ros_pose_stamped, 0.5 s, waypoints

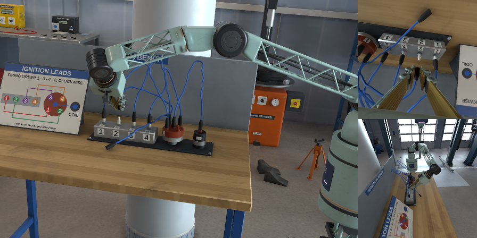R 1073 22 165, 0 -73 -69, 100 0 0, 17. Base. Camera 604 1558 692, 12 -93 -34, -99 -15 7
pose: {position: {x: 1.0729, y: 0.0216, z: 0.1645}, orientation: {x: 0.648, y: 0.650, z: -0.281, w: 0.280}}
gripper: {position: 0.0167}
base: {forward: 0.0000, left: 0.0000, turn_left: 0.000}

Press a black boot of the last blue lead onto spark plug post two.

pose: {position: {x: 1.0747, y: 0.0231, z: 0.1431}, orientation: {x: 0.644, y: 0.649, z: -0.291, w: 0.281}}
gripper: {position: 0.0000}
base: {forward: 0.0001, left: 0.0000, turn_left: 0.000}
